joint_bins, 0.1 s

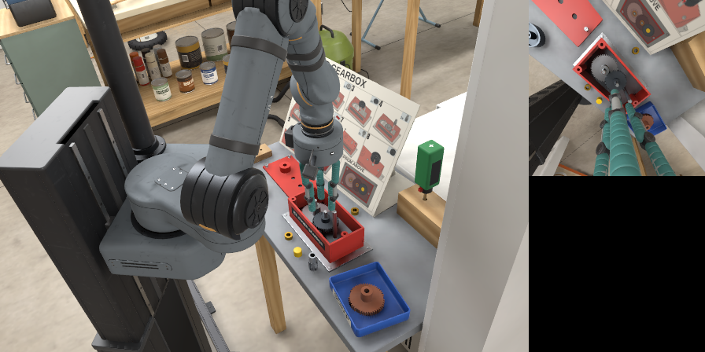R joints 30 -99 32 126 -7 26 -64, 304 205 992, 0 0 -100, 80 61 0, 34. Torso joints 887. Base. Camera 392 -555 1722, -21 74 -64, 98 17 -11

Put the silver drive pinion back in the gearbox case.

138 124 127 141 136 114 118 69 128 128 128 128
